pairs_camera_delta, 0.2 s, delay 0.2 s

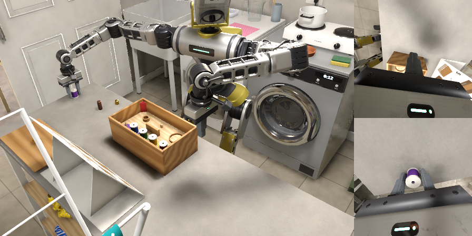R -530 -124 1615, 5 80 60, -69 45 -56, 39. L 80 48 1023, 4 80 59, -69 45 -56, 0. Base. Camera 852, -5 -80 -59

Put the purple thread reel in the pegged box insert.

R: position x=+0 y=+0 z=+0 grip=-15 | base forward=+0 left=+0 turn_left=+0.0
